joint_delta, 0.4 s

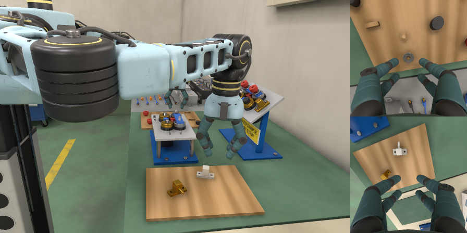R joints 81 59 -78 97 86 -94 59, 496 -288 136, 1 1 -100, 94 -35 0, 31, tips 19 -23 131, 19 24 131, -19 23 131, -19 -23 131. L joints 79 61 -90 92 84 -81 21, 497 326 52, 0 0 -100, -98 20 0, 39, tips 19 28 131, 19 -27 131, -19 -28 131, -19 28 131. Torso joints 728. Base. Camera 308 -759 392, 16 93 -34, 99 -16 3

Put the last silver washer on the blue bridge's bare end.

R500500500500500500500499t500499500i500500501m500500500r500500500 L495501498494495507495501i500499500m500500500r500500500 B500500500
